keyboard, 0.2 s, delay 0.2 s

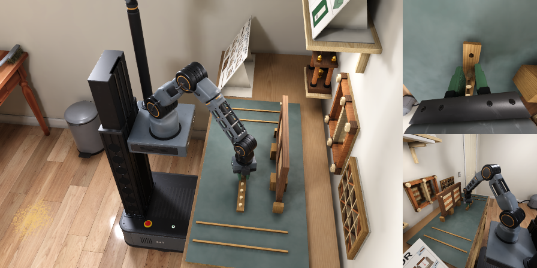R 139 1270 981, 0 100 0, 99 0 11, 22. Base. Camera 1322, -2 72 70, 100 3 0

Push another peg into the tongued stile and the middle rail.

> x15
